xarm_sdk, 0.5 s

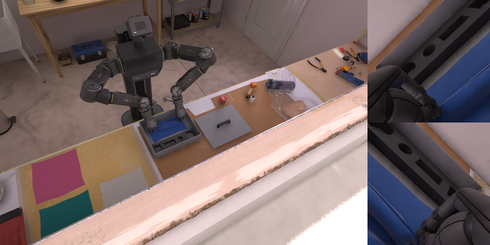R 489 -94 41, 0 3 -100, 100 7 0, 0, tips 11 36 103, 18 41 105, 2 43 106, -11 38 102, -23 40 91. L 489 83 43, 0 -3 -100, -100 4 0, 0, tips 13 -42 103, 18 -40 105, 3 -40 104, -11 -38 102, -24 -40 92. Base. Camera 1217 -342 1248, -47 31 -83, 45 89 7
right.set_servo_cartesian([489.1, -93.7, 41.2, -179.9, -1.9, 94.0])
right.set_gripper_position(0)
right.move_thumb(10.7, 36.4, 103.0)
right.move_index(18.3, 41.3, 105.3)
right.move_middle(2.1, 42.6, 105.9)
right.move_ring(-11.0, 37.9, 102.4)
right.move_little(-22.7, 39.9, 91.3)
left.set_servo_cartesian([489.2, 83.4, 43.4, 179.9, -2.0, -92.3])
left.set_gripper_position(0)
left.move_thumb(12.9, -41.7, 102.5)
left.move_index(18.4, -39.6, 104.7)
left.move_middle(3.1, -39.9, 104.2)
left.move_ring(-10.6, -38.5, 102.4)
left.move_little(-23.6, -39.7, 91.8)
base.move(0.0, 0.0, 0.0)

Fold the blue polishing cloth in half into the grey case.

right.set_servo_cartesian([507.8, -94.5, 38.1, -179.9, -1.9, 94.0])
right.move_thumb(18.8, 71.6, 78.4)
right.move_index(15.0, 19.2, 92.2)
right.move_middle(4.1, 29.6, 97.7)
right.move_ring(-10.9, 37.8, 102.3)
right.move_little(-22.6, 39.8, 91.3)
left.set_servo_cartesian([511.2, 84.6, 40.2, 180.0, -1.9, -92.3])
left.move_thumb(18.9, -74.4, 78.3)
left.move_index(14.7, -18.1, 92.5)
left.move_middle(4.5, -29.3, 98.4)
left.move_ring(-10.6, -38.4, 102.4)
left.move_little(-23.5, -39.7, 91.8)
base.move(0.0, 0.2, 0.0)
